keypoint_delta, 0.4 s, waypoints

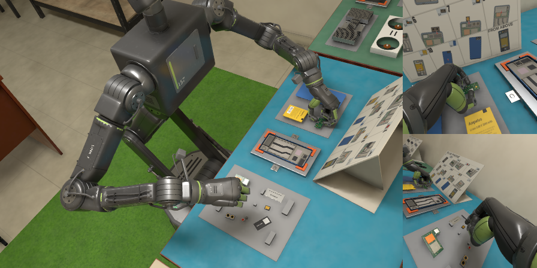R -51 899 503, 40 87 28, 92 -37 -13, 0, tips 21 44 81, 17 48 125, 6 44 74, -10 40 66, -22 38 60. L 232 1001 792, -23 92 -33, -82 0 57, 8, tips 18 -31 107, 18 -62 108, 6 -44 65, -10 -41 58, -22 -41 53. Base. Camera 1010, -14 77 62, 98 18 0

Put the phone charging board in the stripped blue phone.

R529539565502501498501501497t501500500i500500500m500499501r500500500l500500500 L463471490502498497495498502t500499499i500503499m500500503r500499501l500500501 B500500500
